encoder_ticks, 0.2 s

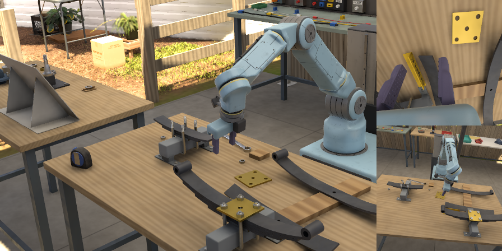R joints -1 37 8 73 -46 95 -106, 627 10 165, -12 -23 -97, -99 3 12, 52. Torso joints 475. Camera 1645 1115 824, -57 -73 -37, -77 64 -7
2040,2472,2137,2881,1529,3127,847,52,475

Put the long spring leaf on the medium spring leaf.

1993,2513,2133,2837,1509,3159,872,52,475
